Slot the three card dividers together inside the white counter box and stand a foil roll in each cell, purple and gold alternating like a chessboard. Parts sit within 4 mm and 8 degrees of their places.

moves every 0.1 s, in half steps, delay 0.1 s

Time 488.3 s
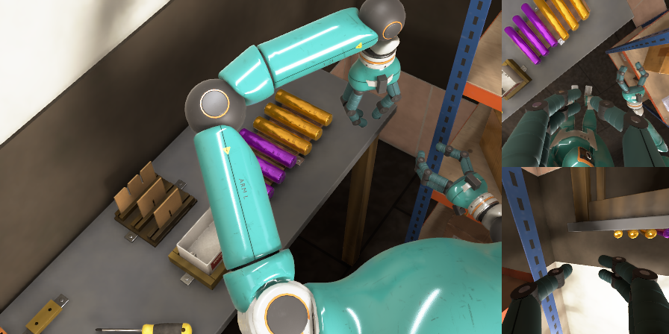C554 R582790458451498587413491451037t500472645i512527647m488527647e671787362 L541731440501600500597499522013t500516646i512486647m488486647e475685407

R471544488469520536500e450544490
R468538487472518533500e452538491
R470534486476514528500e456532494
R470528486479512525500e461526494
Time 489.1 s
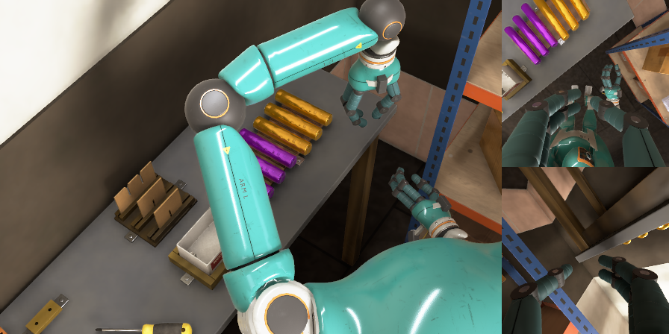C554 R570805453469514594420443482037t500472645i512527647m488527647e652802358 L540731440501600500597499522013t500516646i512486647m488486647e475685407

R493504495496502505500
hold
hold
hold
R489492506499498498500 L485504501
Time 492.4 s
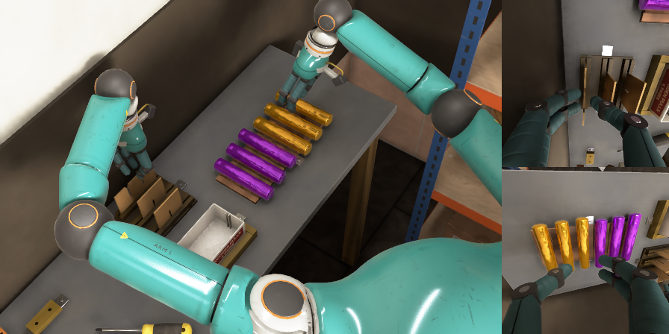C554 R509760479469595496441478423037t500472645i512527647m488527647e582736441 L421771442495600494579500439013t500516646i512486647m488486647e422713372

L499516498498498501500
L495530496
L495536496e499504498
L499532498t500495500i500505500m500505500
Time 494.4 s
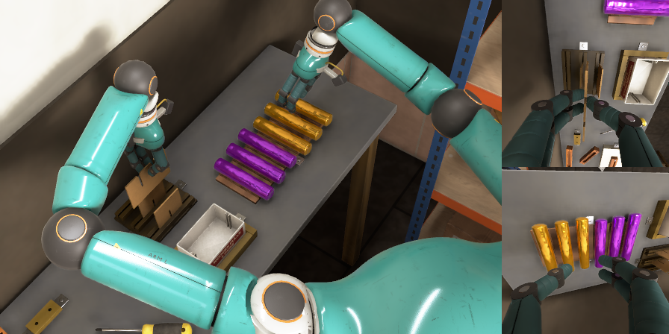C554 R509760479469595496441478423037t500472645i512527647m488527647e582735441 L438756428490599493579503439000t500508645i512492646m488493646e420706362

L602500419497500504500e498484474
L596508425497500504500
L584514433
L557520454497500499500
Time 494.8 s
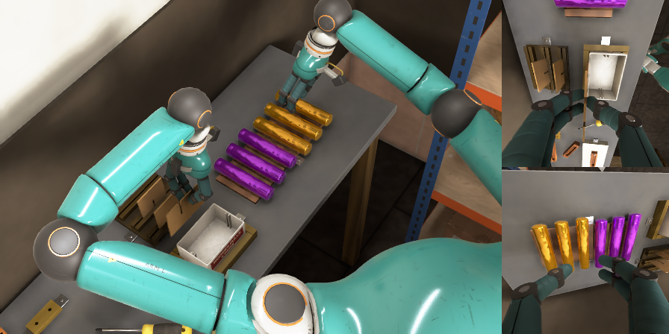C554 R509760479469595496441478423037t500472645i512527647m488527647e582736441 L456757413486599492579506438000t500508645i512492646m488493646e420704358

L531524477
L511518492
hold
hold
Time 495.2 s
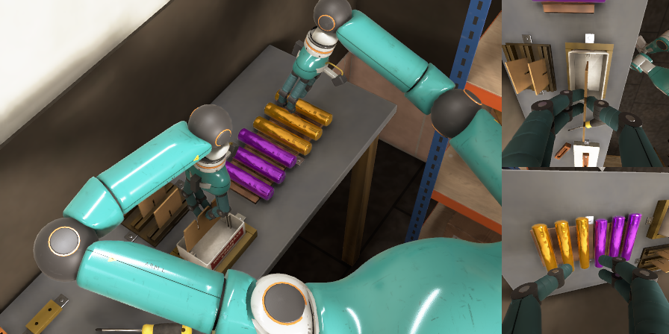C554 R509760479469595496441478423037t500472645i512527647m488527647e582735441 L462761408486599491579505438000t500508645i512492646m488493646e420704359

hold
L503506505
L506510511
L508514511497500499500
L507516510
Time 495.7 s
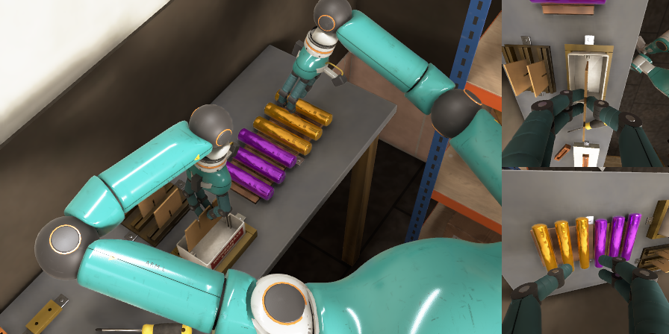C554 R509760479469595496441478423037t500472645i512527647m488527647e582735441 L463762409487599491579505438000t500508645i512492646m488493646e420704360

L504516507
L502514504
L502510504
L505506504
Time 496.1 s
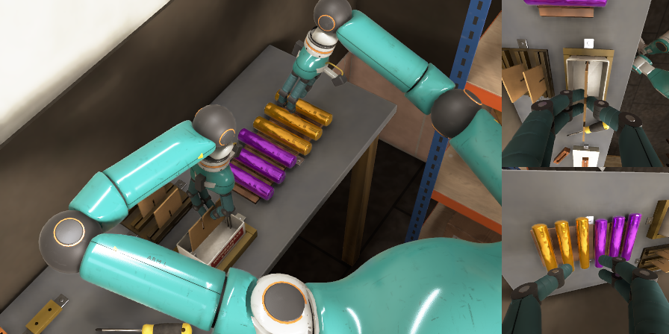C554 R509760479469595496441478423037t500472645i512527647m488527647e582735441 L464765411487599490579504439000t500508645i512493646m488493646e420706363

L501510502504500498500
L498516496504500495500
L496518493506500495500
L495518496507500496500
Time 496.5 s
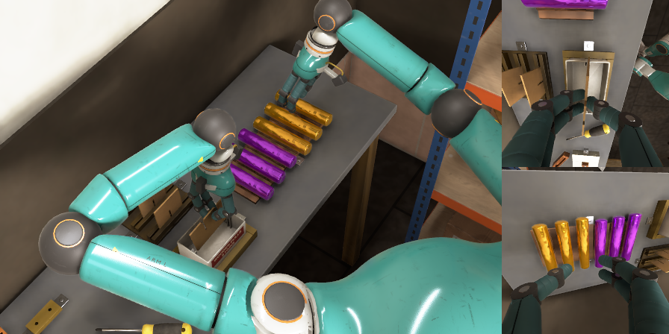C554 R509760479469595496441478423037t500472645i512527647m488527647e582735441 L464767411489599492579504439000t500508645i512493646m488492646e420706362

hold
L500506500
hold
hold
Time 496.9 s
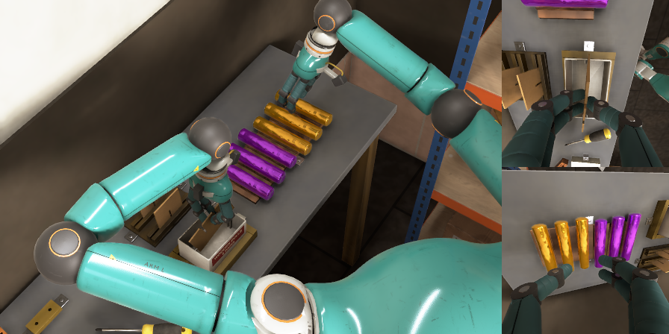C554 R509760479469595496441478423037t500472645i512527647m488527647e582735441 L463769410490599495579505439000t500508645i512493646m488492646e419707358

L499504498
L498502496
L498500496
L498498496
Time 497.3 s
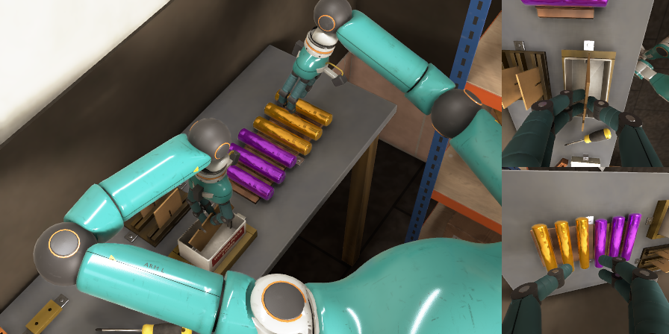C554 R509760479469595496441478423037t500472645i512527647m488527647e582736441 L463769410490599495579505439000t500508645i512493646m488492647e419707358

L495496496
L495496496
L498490496
L499482498
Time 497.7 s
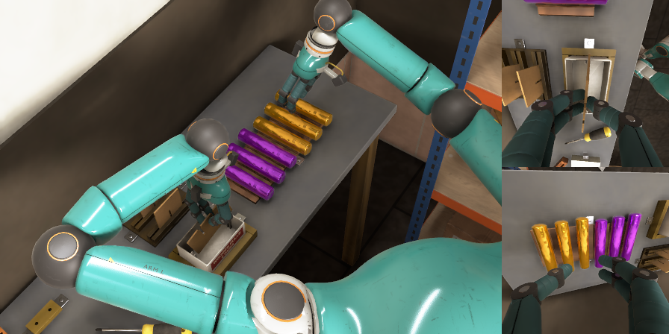C554 R509760479469595496441478423037t500472645i512527647m488527647e582735441 L462769409490599495579505439000t500508645i512493646m488492647e418706357

L500476500496500502500
L501476502493500504500
L503482505487498509500
L503490505481496512500e517492550
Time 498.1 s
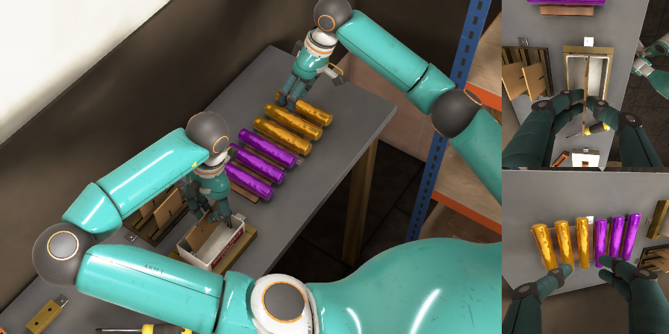C554 R509760479469595496441478423037t500472645i512527647m488527647e582735441 L462764409489599492579504439000t500508645i512493646m488492646e419705358

L503496505480496513500e519496553
L503498505481498515500
L502504504479498516500
L502506504480496513500
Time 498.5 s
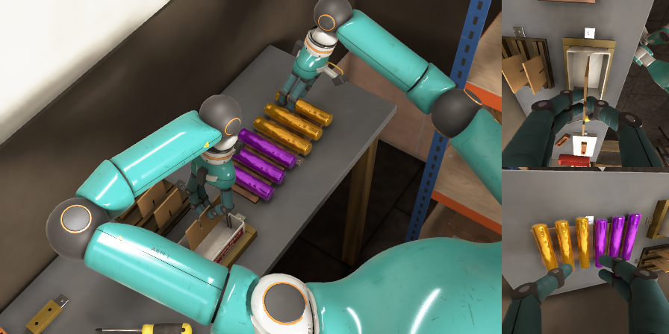C554 R509760479469595497441478423037t500472645i512527647m488527647e582735441 L463763410480596478580503440000t500508645i512493646m488492646e423705369

L502502504487496509500
L503502501492498506500m500507497e512494519
L502502499496500505500
L500500500
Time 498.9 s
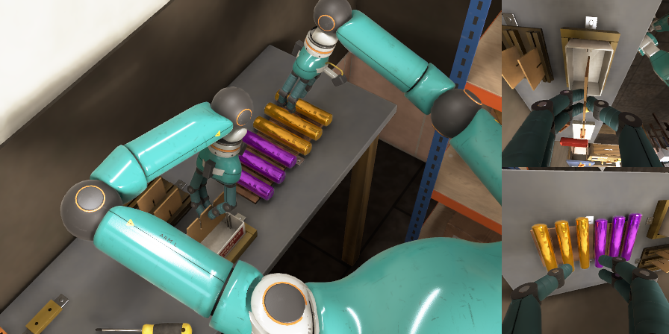C554 R509760479469595496441478423037t500472645i512527647m488527647e582735441 L463763410474591467581502441000t500508645i512493646m488492646e426705377

hold
hold
L500500500505502497500
L500498500512504493500
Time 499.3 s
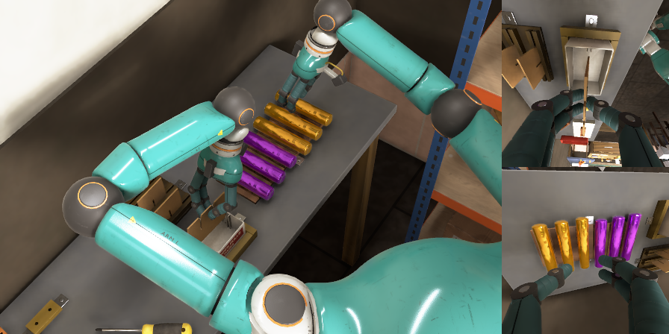C554 R509760479469595496441478423037t500472645i512527647m488527647e582736441 L463763410473590466581503441000t500508645i512492646m488492646e427705377

L497498499515506494500
L499498498513506495500
hold
L500500500
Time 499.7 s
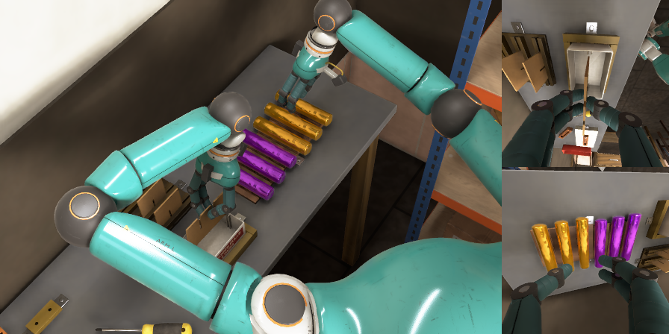C554 R509760479469595496441478423037t500472645i512527647m488527647e582736441 L463763410475594476579505439000t500508645i512492646m488492646e424704372

hold
hold
L500506500502500499500
L500510500
L499512498
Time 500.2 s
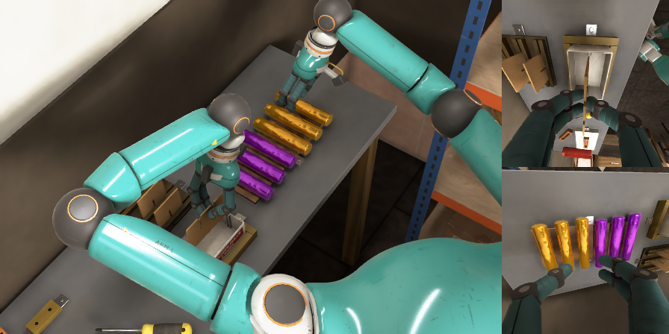C554 R509760479469595496441478423037t500472645i512527647m488527647e582736441 L463764410476594478579506439000t500508645i512492646m488492646e424705371

L500512500
L504510503
L505506504501500497500
L501510502503500496500
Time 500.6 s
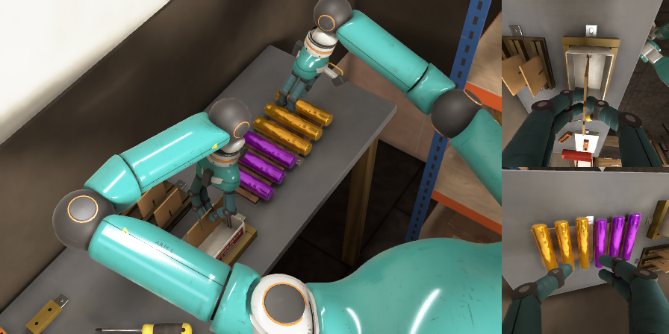C554 R509760479469595496441478423037t500472645i512527647m488527647e582736441 L463766410476595478579506439000t500508645i512492646m488492646e424706372

L496514497504500495500
L495518496507500496500
L497516495507500496500
L498510496
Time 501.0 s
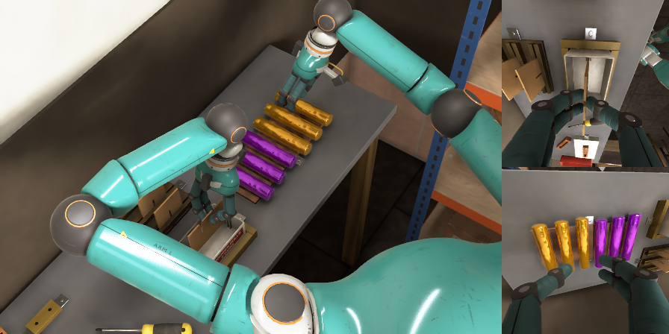C554 R509760479469595496441478423037t500472645i512527647m488527647e582736441 L463769410479596482579506439000t500508645i512492646m488492646e422707368

hold
hold
hold
L500510500
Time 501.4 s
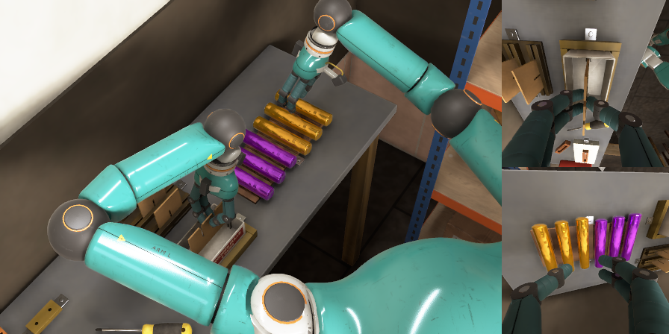C554 R509760479469595496441478423037t500472645i512527647m488527647e582736441 L463770410479596482579506439000t500508645i512492646m488492646e422707368

L500522500
L502532499
L502536499e501506506
L500530500
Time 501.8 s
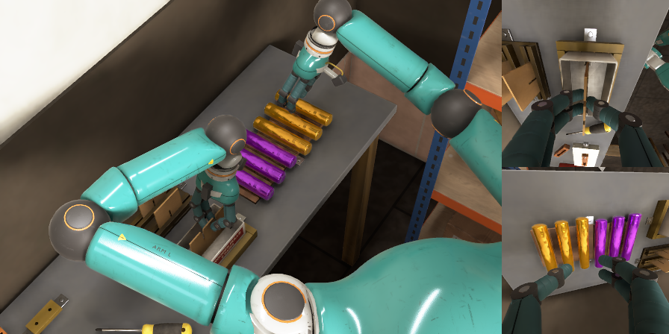C554 R509760479469595496441478423037t500472645i512527647m488527647e582735441 L463776410479596482579506439000t500508645i512492646m488492646e422709369

L501520502t500495498i500504498m500506497
L500512500t500498499i500502499m500502499
Lt500501500i500499500m500499500
Lt500502500i500498500m500498500
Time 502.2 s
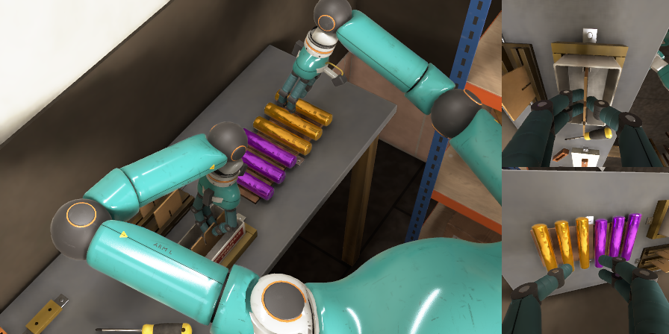C554 R509760479469595496441478423037t500472645i512527647m488527647e582735441 L463779410479596482579506439000t500509645i512492646m488492646e422709370

Lt500503500i500497500m500496500
Lt500504500i500496500m500495500
Lt500505500i500495500m500495500
hold
hold
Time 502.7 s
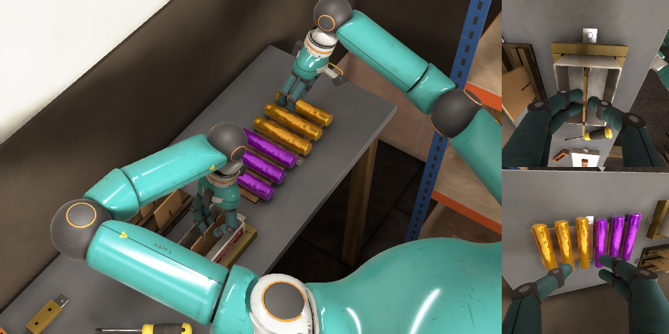C554 R509760479469595496441478423037t500472645i512527647m488527647e582735441 L463779410479596482579506439010t500514645i512487646m488487646e422709370

hold
hold
hold
L500486500
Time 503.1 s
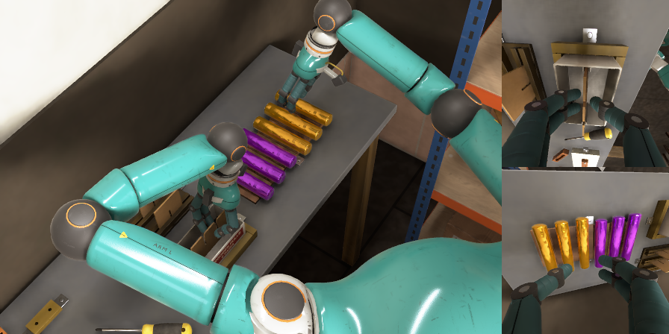C554 R509760479469595496441478423037t500472645i512527647m488527647e582735441 L463779410479596482579506439012t500515645i512486646m488486646e422709370

L500472500
L496458502
L488452507
L468462521503500494500
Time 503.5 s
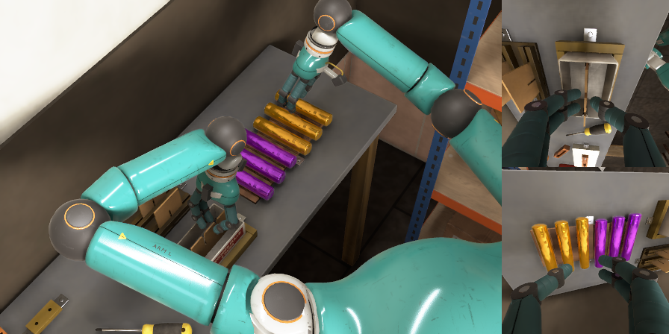C554 R509760479469595496441478423037t500472645i512527647m488527647e582735441 L463774410479596482579506439013t500515645i512485646m488486646e422708369

L446478535510500488500
L432490543514500484500
L427498545518500479500
L426506544518500479500
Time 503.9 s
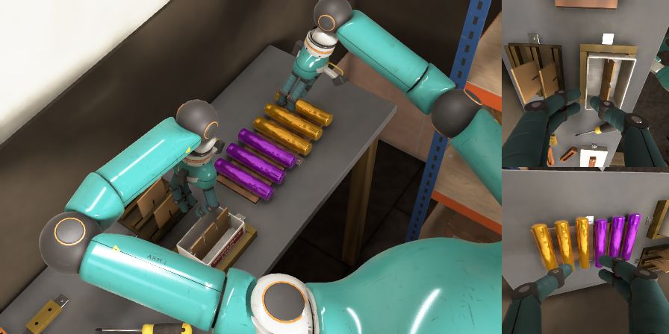C554 R509760479469595496441478423037t500472645i512527647m488527647e582735441 L453768417487599488579503439013t500515645i512485646m488485646e419707361

L433512540517500484500
L456518528509500491500
L480520513503500496500
L494514505
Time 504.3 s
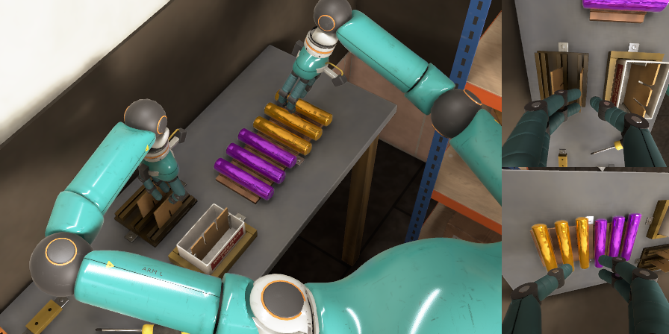C554 R509760479469595496441478423037t500472645i512527647m488527647e582736441 L439771425500600499580499439013t500515645i512485646m488485646e418708355

hold
hold
hold
L500512500503500501500
L499524498
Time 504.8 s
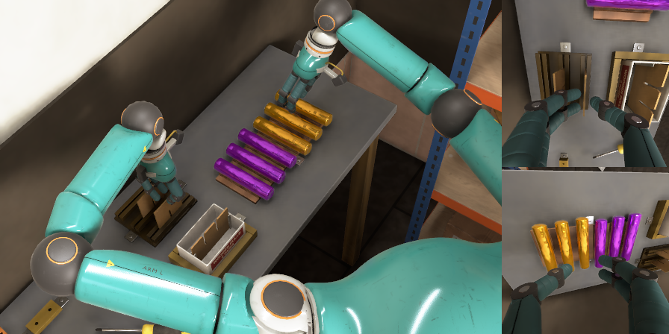C554 R509760479469595496441478423037t500472645i512527647m488527647e582735441 L438772426500600499580500439013t500515645i512485646m488485646e417709355

L499528498
L500526500t500497500i500503500m500503500
L500518500i500504500m500504500
L500510500t500497500i500504500
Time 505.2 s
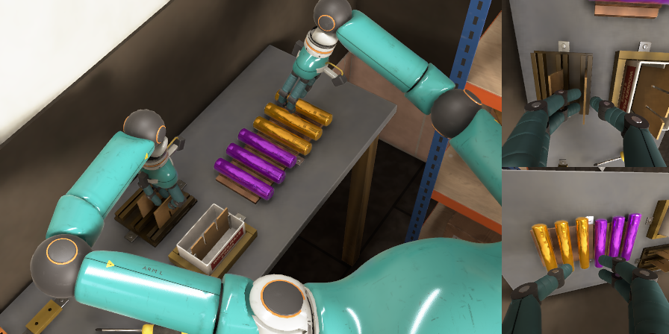C554 R509760479469595496441478423037t500472645i512527647m488527647e582735441 L438777426500600501580501439012t500515645i512486646m488486646e417710355

Lt500497500i500504500m500504500
Lt500497500i500504500m500504500
L500500500t500497500i500504500m500504500
Lt500497500i500505500m500504500
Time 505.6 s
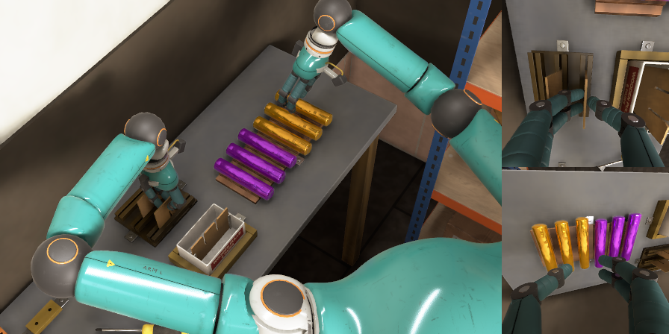C554 R509760479469595496441478423037t500472645i512527647m488527647e582735441 L438779426500600501580501439003t500511645i512491646m488491646e417710355

L500498500t500501500i500501500m500499500
L500488500t500493497i500505498m500505498
L500472500t500485492i500511494m500511494
L502446499t500480489i500515492m500515492e503480494
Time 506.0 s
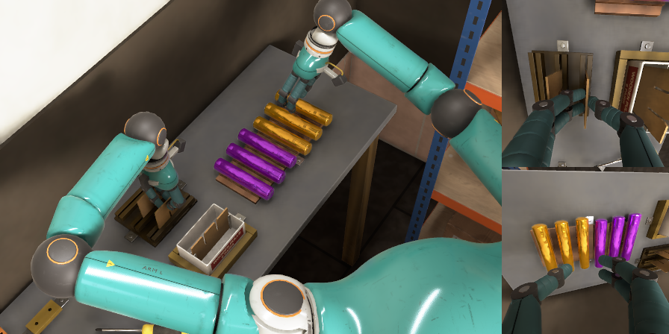C554 R509760479469595496441478423037t500472645i512527647m488527647e582735441 L438778426500600500580501439000t500510645i512493647m488492646e417710355

L505428497t500482490m500514493
L511430494500496500500
L518444491500488500500
L523458488498464501500
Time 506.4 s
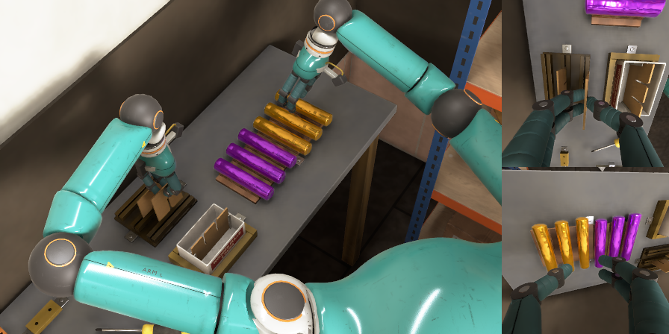C554 R509760479469595496441478423037t500472645i512527647m488527647e582735441 L439764425500600501580501440000t500508644i512494646m488494645e418706353

L528470485498438501500
L532480483498422501500
L534484482498416501500
L535490481496418502500
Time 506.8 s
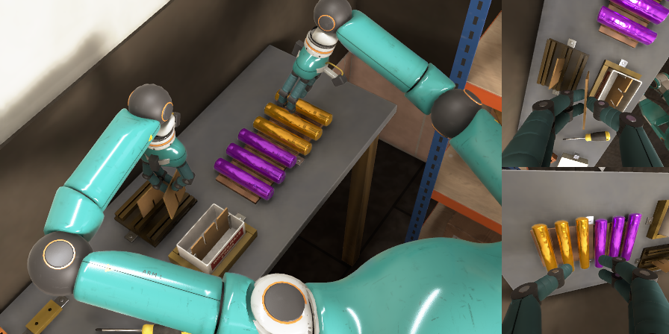C554 R509760479469595496441478423037t500472645i512527647m488527647e582735441 L445757422499600500597501477000t500508644i512494646m488494645e418704353

L537496480497422504500e504488503
L545500478499426503500
L551500473499430503500
L551502473499428503500
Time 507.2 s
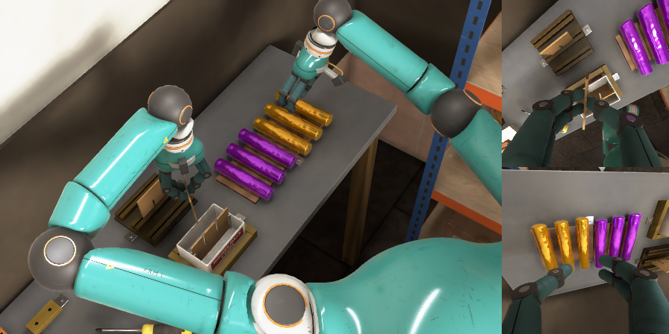C554 R509760479469595496441478423037t500472645i512527647m488527647e582736441 L454756417498600497594503535000t500508644i512494646m488494645e419703354

L544502477499428503500
L534504482499444503500
L519504490499466503500
L509502495500484500500
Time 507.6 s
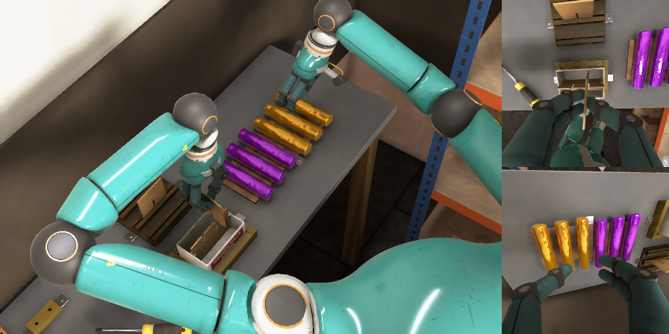C554 R509760479469595496441478423037t500472645i512527647m488527647e582736441 L464756412497600495566505575000t500508644i512494646m488494645e420702356

hold
hold
L499506503499498503500
L500514504500498504500
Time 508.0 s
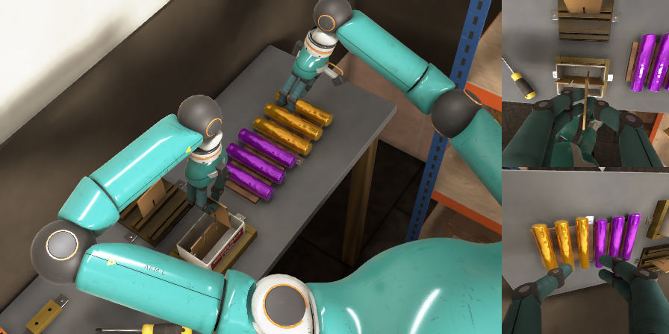C554 R509760479469595496441478423037t500472645i512527647m488527647e582736441 L465757412498600495560505580000t500508644i512494646m488494645e420702356

L501518502500498504500
L500522500
L500528500
L500534500
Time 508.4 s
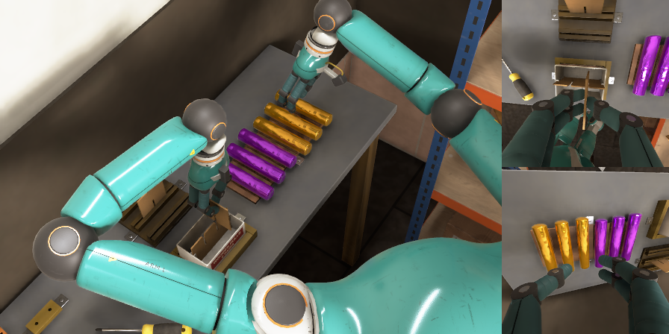C554 R509760479469595496441478423037t500472645i512527647m488527647e582736441 L465760412495600495559507581000t500508644i512494646m488494645e420703358

L500540500
L500544500
L500542500
L499534498
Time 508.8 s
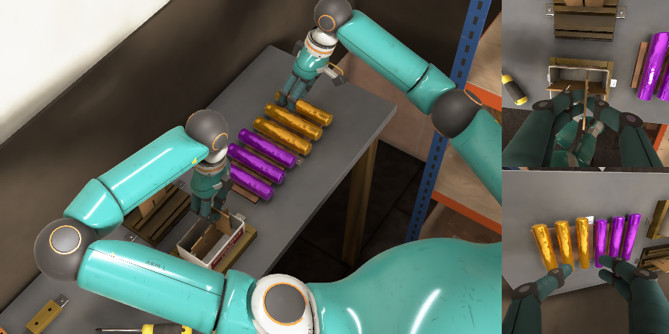C554 R509760479469595496441478423037t500472645i512527647m488527647e582736441 L465768412495600495559507581000t500508644i512494646m488494645e419705359

L499522498
hold
hold
hold
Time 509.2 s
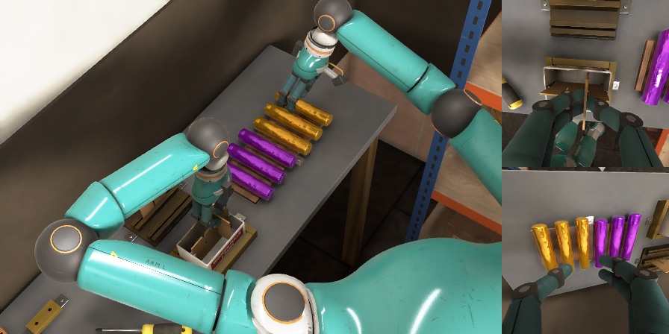C554 R509760479469595496441478423037t500472645i512527647m488527647e582736441 L465772412495600495559507581000t500508644i512494646m488493645e419706359

L500502500t500491496i500508496m500507497
L500500500t500501500i500501500m500501500
Lt500502500i500499500m500499500
L500496500t500502500i500497500m500497500
L500484500t500503500i500496500m500496500
L500472500
L497468495503502496500t500502500i500496500m500496500
